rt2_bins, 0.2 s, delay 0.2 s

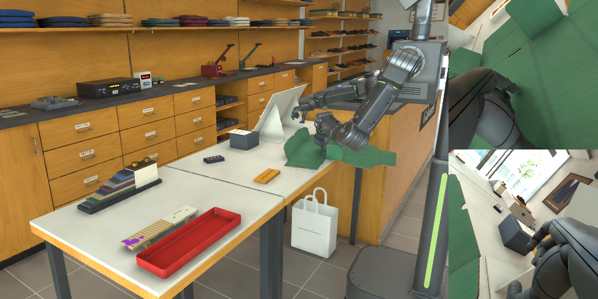R 621 -147 901, 24 42 -88, 42 77 48, 28, tips 13 11 91, 13 67 92, 5 37 62, -8 34 56, -18 33 50. L 412 -2 810, 0 2 -100, -41 91 2, 59, tips 14 8 103, 13 -90 103, 5 -37 62, -8 -34 56, -18 -33 50. Base. Camera -145 1663 1372, 54 -78 -31, -83 -56 -3

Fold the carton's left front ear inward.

0 127 127 108 128 128 126 168 128 128 128 128 128 128 128 128 128 128 128 128 128 128 128 128 128 128 128 128 128 68 128 128 128 128 128 128 128 128 128 128 128 128 128 128 128 128 128 128
